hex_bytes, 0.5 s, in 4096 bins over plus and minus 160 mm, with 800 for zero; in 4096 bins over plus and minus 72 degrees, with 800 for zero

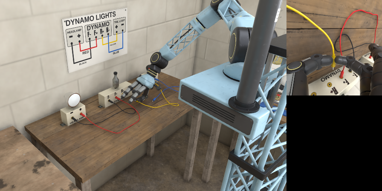R -23 801 1328, -48 79 -37, -49 -60 -64, 2, tips 0 -15 157, 30 95 176, 0 11 160, -30 95 176. Base. Camera 1692, 1 50 87, 100 -3 0

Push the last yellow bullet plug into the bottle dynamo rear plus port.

7B67C6841800800800FFF800800800800800800800800800800800800800800800
